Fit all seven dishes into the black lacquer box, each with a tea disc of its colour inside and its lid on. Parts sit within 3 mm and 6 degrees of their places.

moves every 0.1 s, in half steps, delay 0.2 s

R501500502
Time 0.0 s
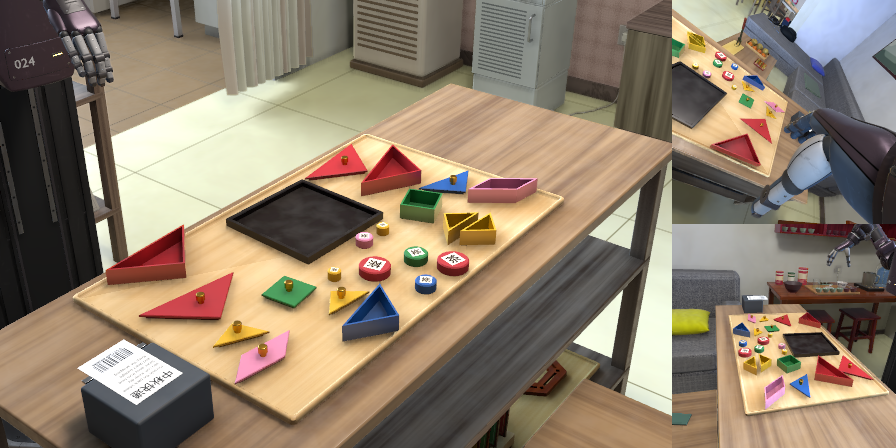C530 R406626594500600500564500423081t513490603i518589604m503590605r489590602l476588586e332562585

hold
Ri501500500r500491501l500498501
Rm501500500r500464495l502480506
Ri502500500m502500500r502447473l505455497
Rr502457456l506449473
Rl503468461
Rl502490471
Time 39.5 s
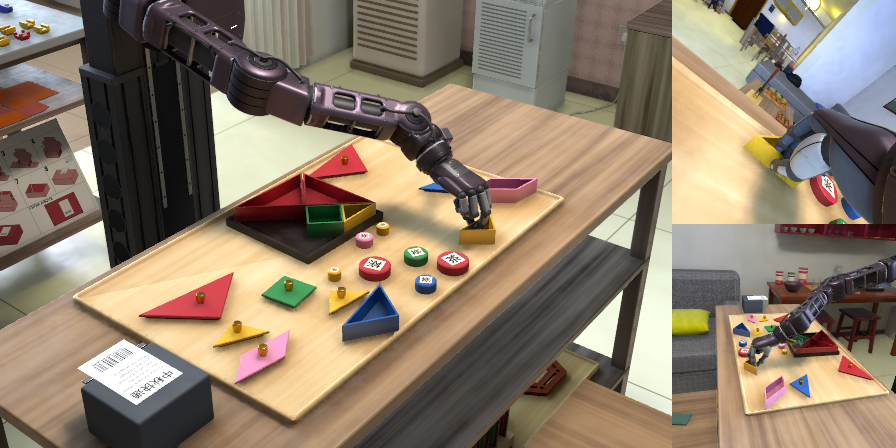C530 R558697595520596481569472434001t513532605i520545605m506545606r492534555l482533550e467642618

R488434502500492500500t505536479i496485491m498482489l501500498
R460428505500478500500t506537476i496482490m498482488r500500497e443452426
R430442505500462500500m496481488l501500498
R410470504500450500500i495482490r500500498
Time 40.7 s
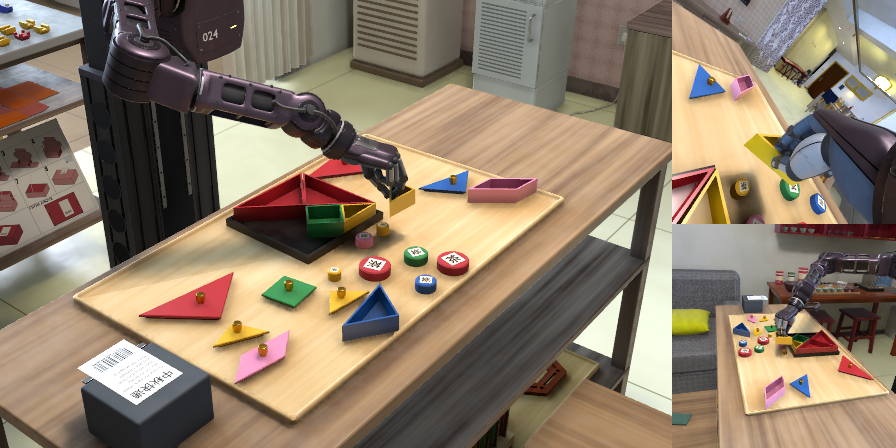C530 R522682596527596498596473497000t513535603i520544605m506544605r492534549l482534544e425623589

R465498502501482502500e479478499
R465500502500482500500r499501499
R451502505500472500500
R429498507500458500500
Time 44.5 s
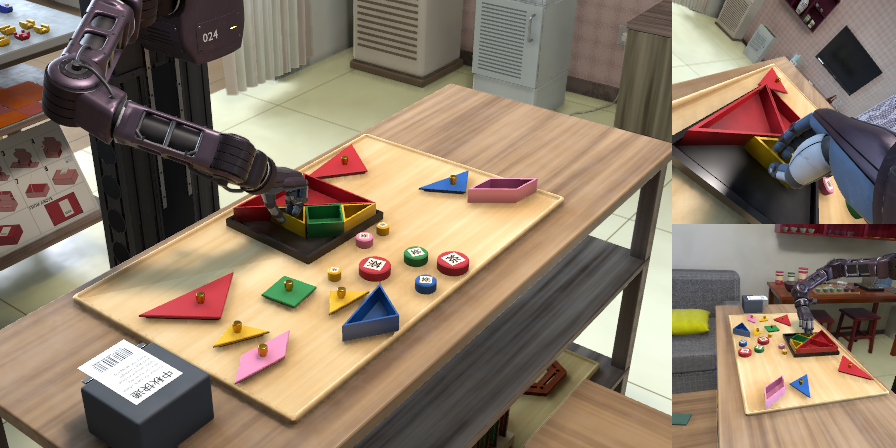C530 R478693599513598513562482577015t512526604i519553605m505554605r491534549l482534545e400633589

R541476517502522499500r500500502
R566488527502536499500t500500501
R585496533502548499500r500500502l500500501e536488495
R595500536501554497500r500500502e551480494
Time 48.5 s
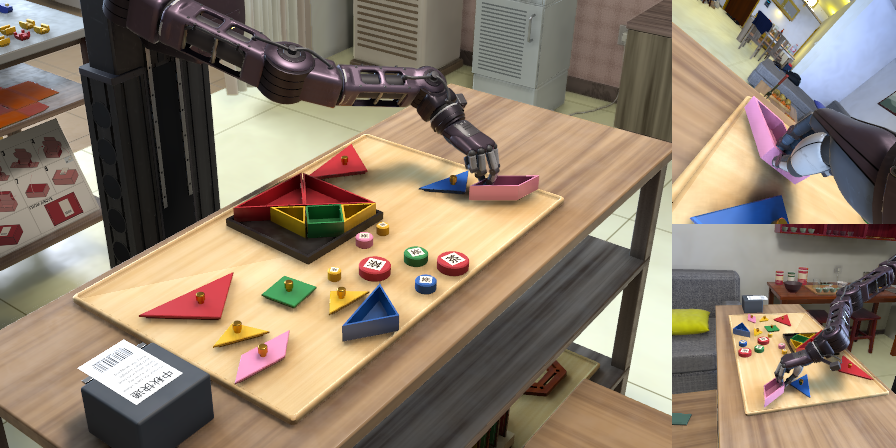C530 R567696630518596480566473430000t512537604i519546605m506546605r492534553l482533548e478646639

R498430501r500500498l500500498e504456478
R499446503e505456484
R498470501i495481490r500500498l500500498e503470489
hold
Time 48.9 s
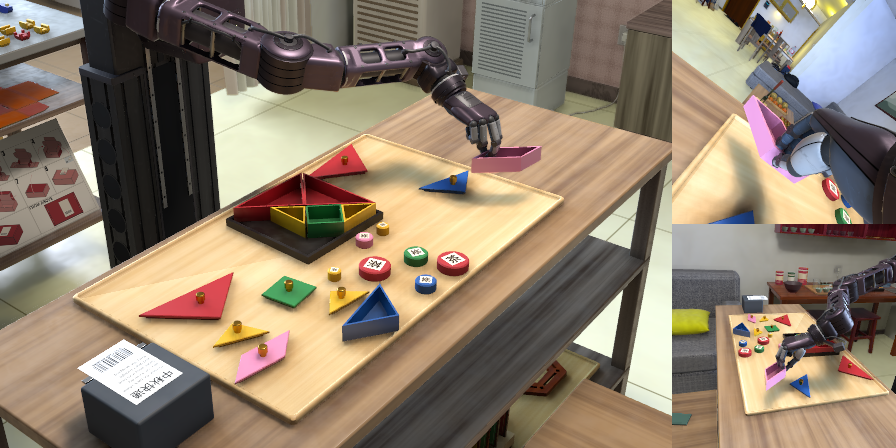C530 R566682630519596480566472430000t512537604i520546605m505546605r492534551l482534546e478639634

hold
Rr500501498l500501499
hold
B499498503
B497492511
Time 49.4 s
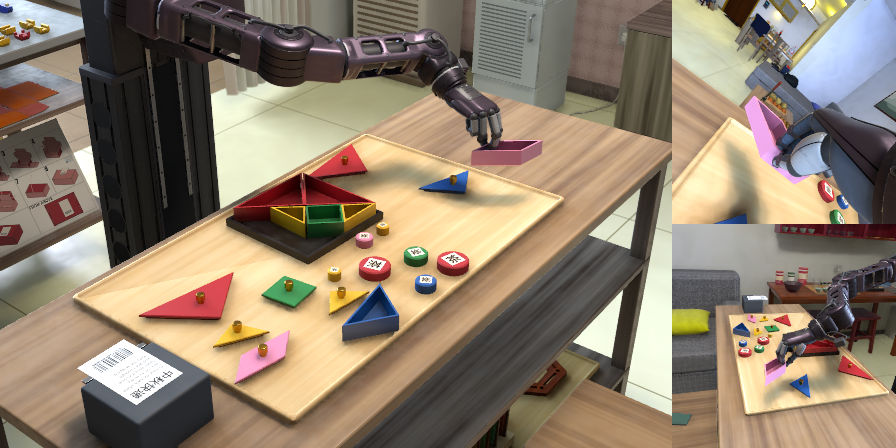C530 R566678630519596480566472430000t512537604i520546605m505546605r492534549l482534544e478635632

B495483523
B492475536
B490467547
B488460556
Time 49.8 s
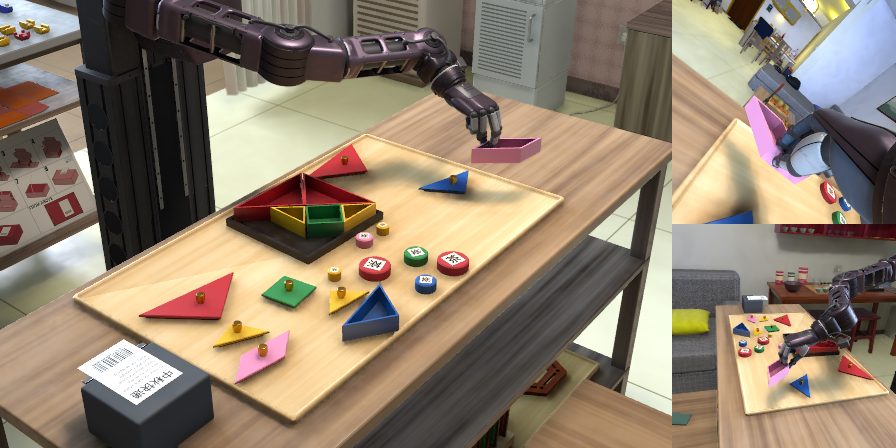C530 R566678634519596480568473432000t512537604i520546605m505546605r492534548l482535543e478635632

B487455564
B487451569
R500498500 B486448574
B485446576
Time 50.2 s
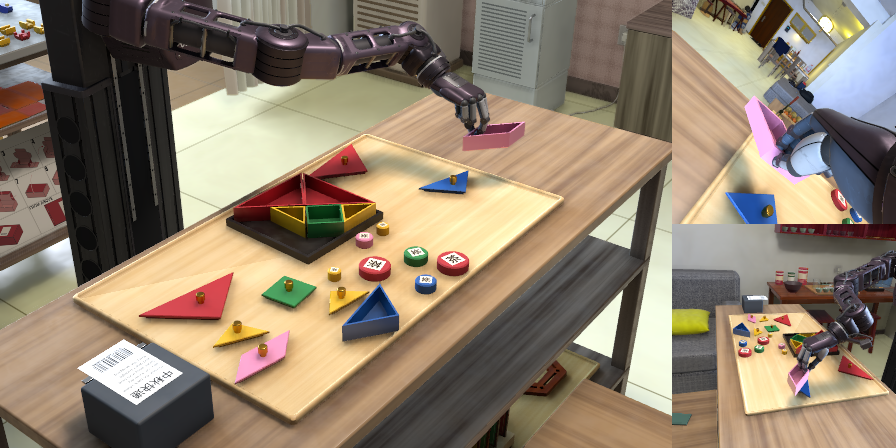C530 R562678648522596484578472444000t512537604i520546605m505546605r492534548l482535543e475635632

B485447576
B486449572
B487452568
B488457561
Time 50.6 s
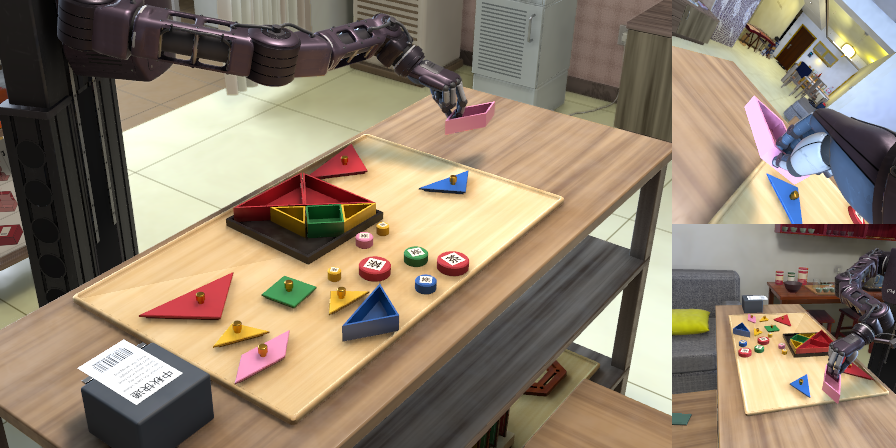C530 R553678667525596489589472464000t512537604i520546605m505546605r492534548l482535543e472635632

B490463553
R499500503 B491470543
B493478532
B495486520
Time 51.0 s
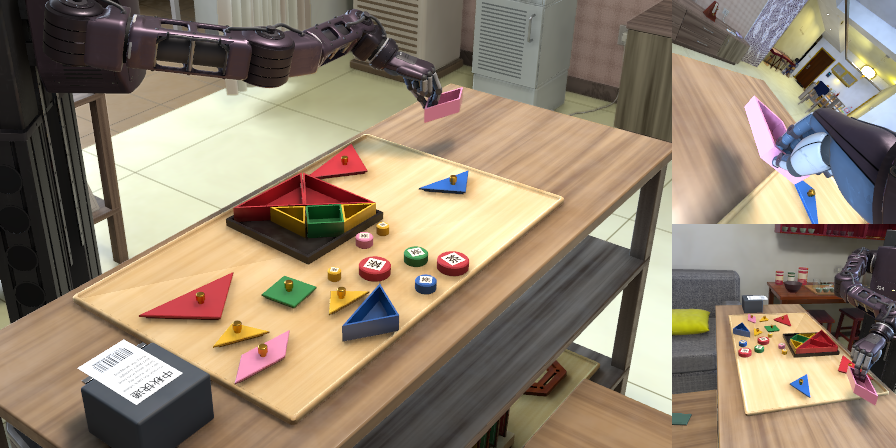C530 R542678680527596494594472481000t512537604i520546605m505546605r492534548l482535543e470635630

hold
hold
hold
hold
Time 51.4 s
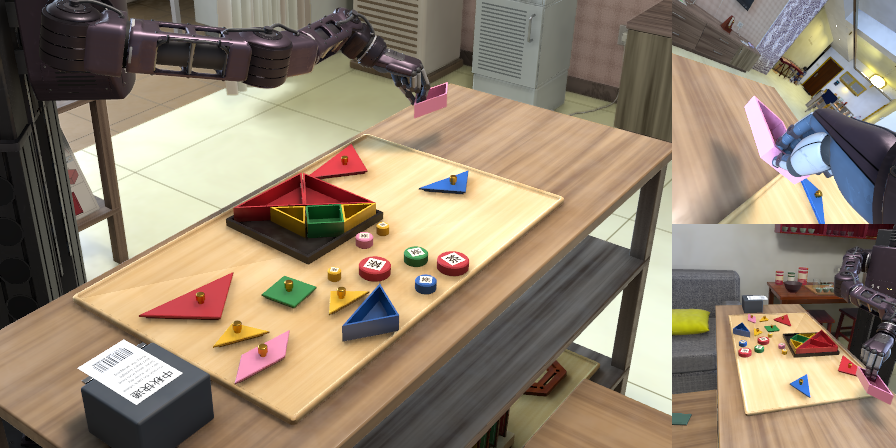C530 R538678684527596496595472488000t512537604i520546605m505546605r492534548l482535543e469635630

hold
hold
hold
hold
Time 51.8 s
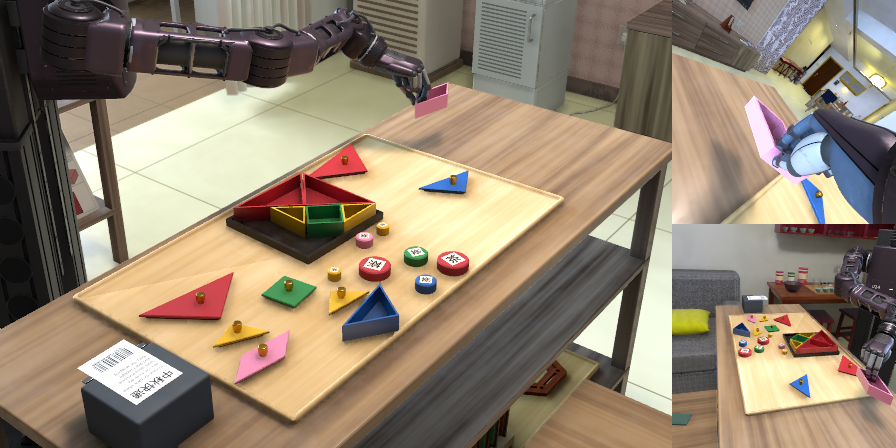C530 R538678684527596496595473487000t512537604i520546605m505546605r492534548l482535543e469635630

R484498477500488500500t506536476i496480489r500501499l500501499
R464498449500472500500
R445500416500458500500
R433500402500448500500e494496319
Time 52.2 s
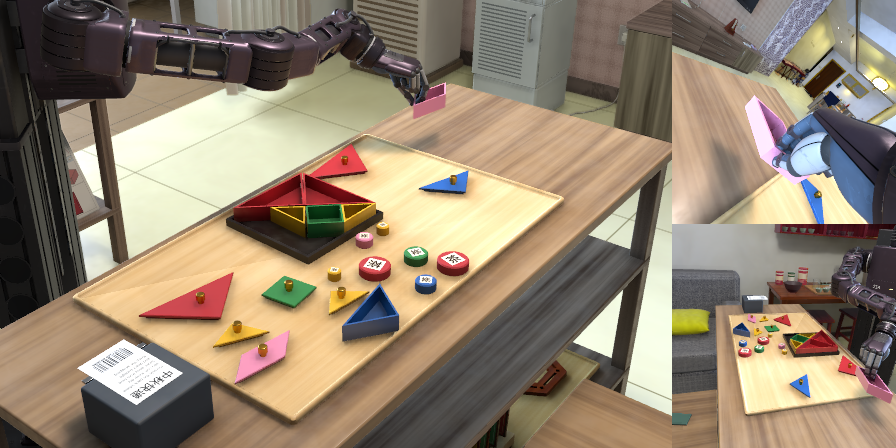C530 R537678682527596497596472493000t512537604i519546605m505546605r492535547l482535543e470636627

R423498391500442500500
R421498390501440502500
R421500390501440502500
R420500388500438500500e422464345
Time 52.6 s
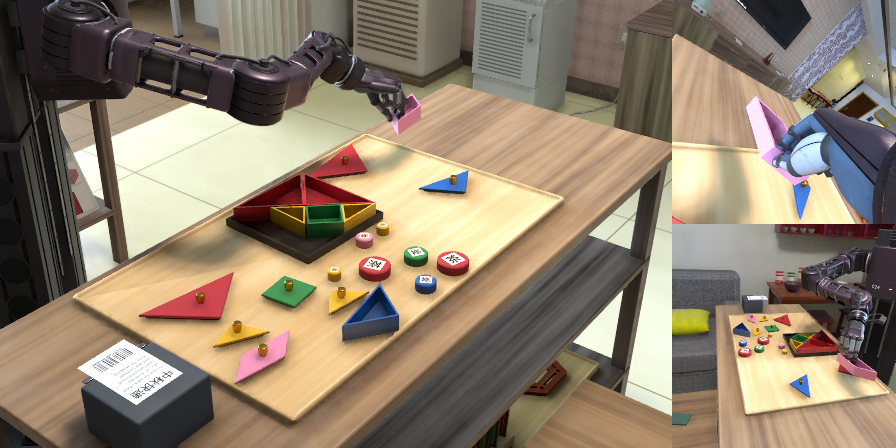C530 R526678665528596506593472522000t512537604i519546605m505546605r492535547l482535542e469636593

R420498388500438500500
R425498395499442503500
R442498419501456502500
R462498448501470502500
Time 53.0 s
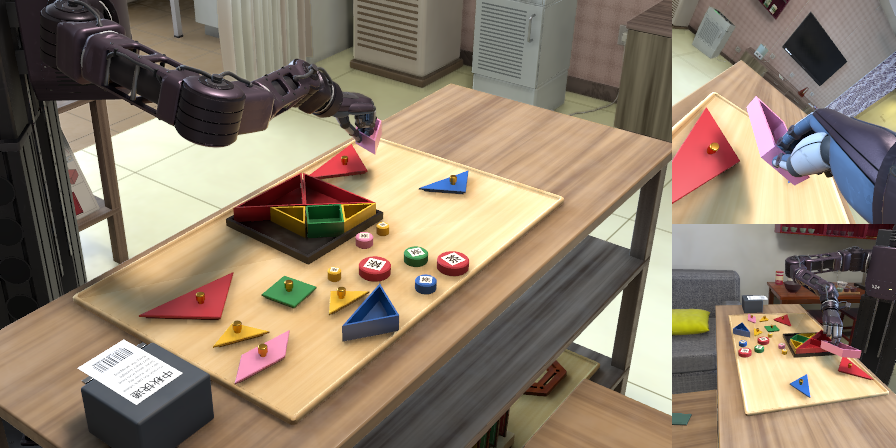C530 R508678640522596517573472562000t512537604i519546605m505546605r492535547l482535542e455630562

R472500463501478502500
R474498468500480500500
R475498465500480500500
R476498463498480501500e476474483
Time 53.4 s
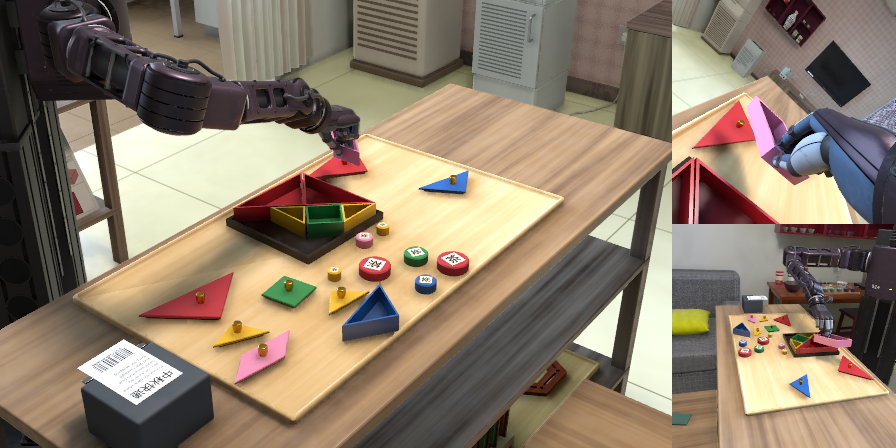C530 R500678629517596522559472576000t512537604i519546605m505546605r492535547l482535542e445620551

R473498456498478501500e452526464
R461500450501472502500e436558459
R457498443502468499500
R454498438500462500500
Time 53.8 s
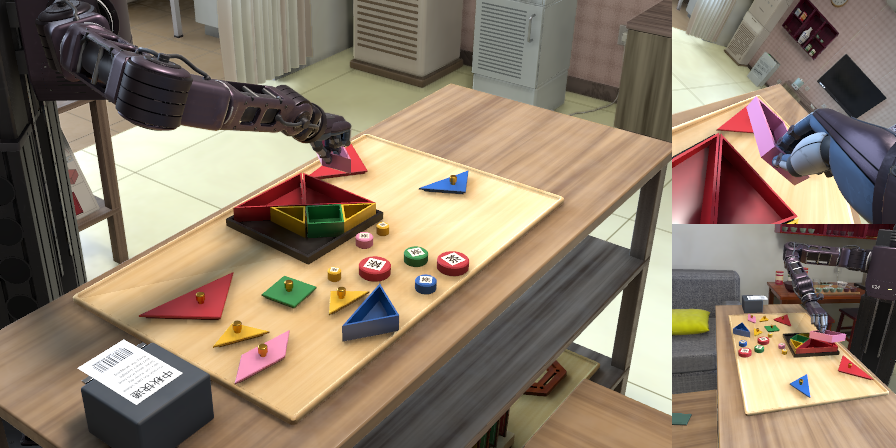C530 R496678622514596523549473583000t512537604i519546605m505546605r492535547l482535542e439616546

R442498419500452500500
R432500407500446500500
R430508404502444499500
R441518416500452500500
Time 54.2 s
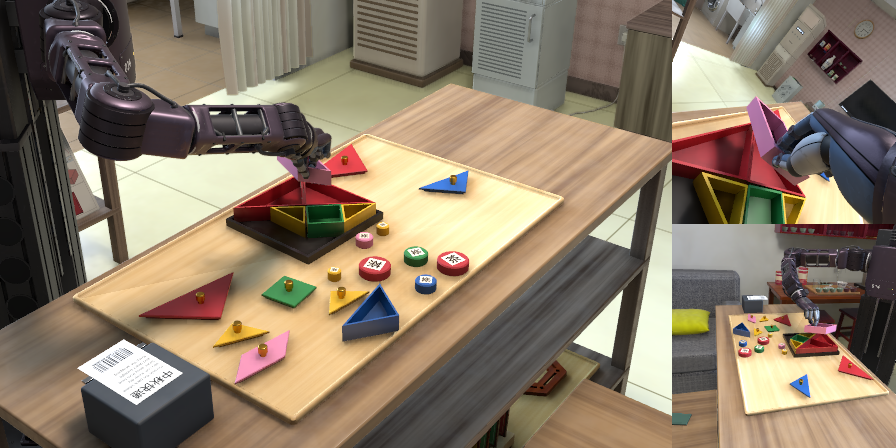C530 R487678608507596526527473593000t512537604i519546605m505546605r492535547l482535542e427624540

R463534445500468500500
R480542474498482501500
R492530493
hold
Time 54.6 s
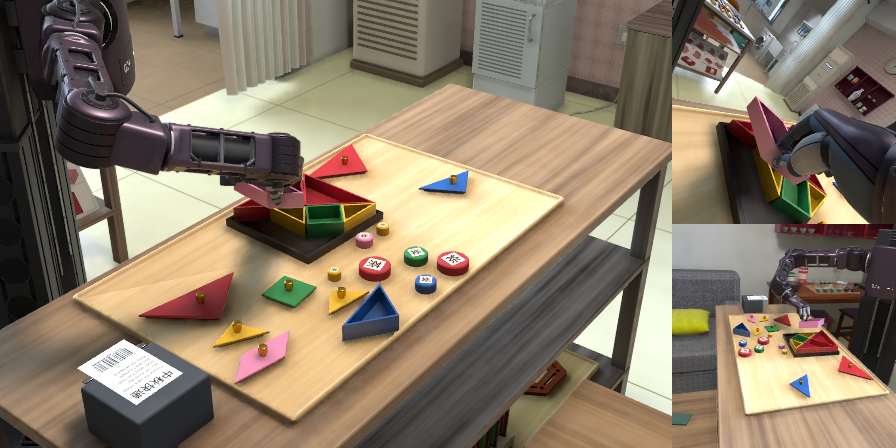C530 R475683591500596529495471596000t512537604i519546605m505546605r492535547l482535542e420625537

hold
Rt505535477m498479486r499501500
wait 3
R502500504
hold
hold
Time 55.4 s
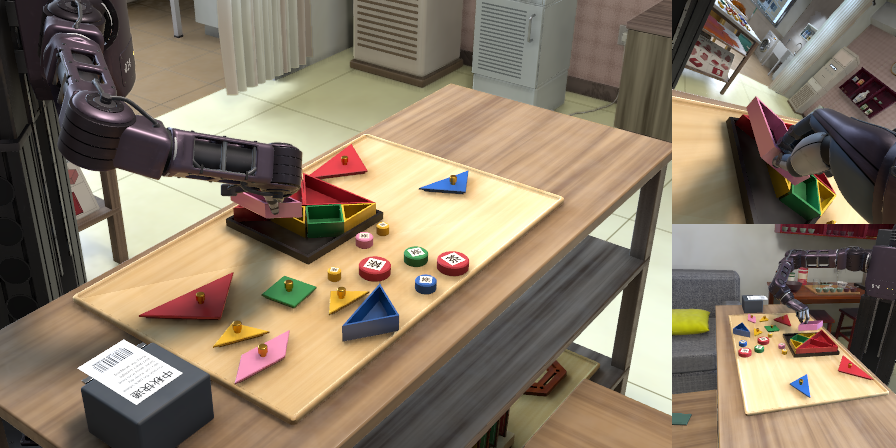C530 R474685590499596528493472596000t512537604i519546605m505546605r491536547l481536542e421626538

R499498503
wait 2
R499504498498498501500
R500514496496494502500
R500524496496494502500
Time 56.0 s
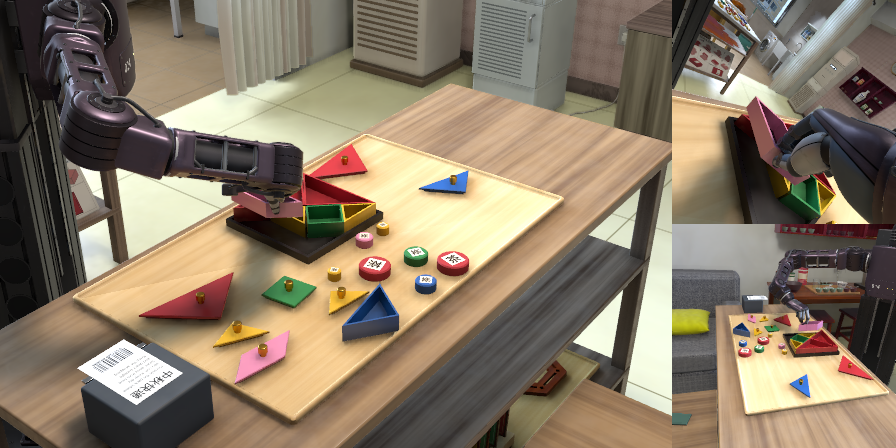C530 R474685591499596528493472596000t512537604i519546605m505546605r491536547l481536542e421626538

R502526499
R504524503497498499500
R505520506
R504518507e514504506
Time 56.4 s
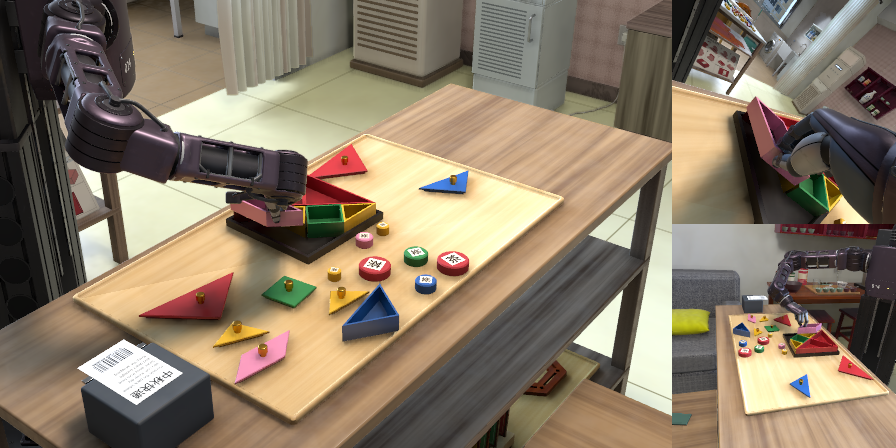C530 R475690590497597526491474596000t512537604i519546605m505546605r491536547l481536542e423627539

R502516504e511498503
R499514503e505500502
R497512504
R497506504
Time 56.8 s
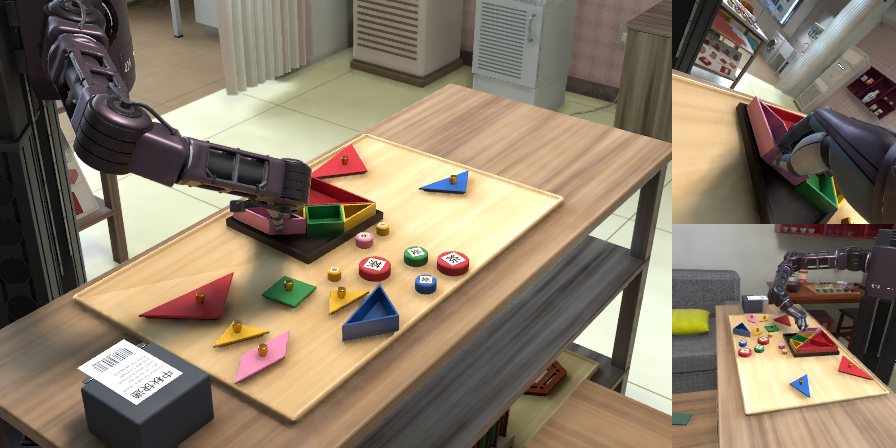C530 R475693590497597525490475596000t512537604i519546605m505546605r491536547l481536542e426628540

hold
R498500501
hold
hold
R499500503t502525488i498486494m499485492
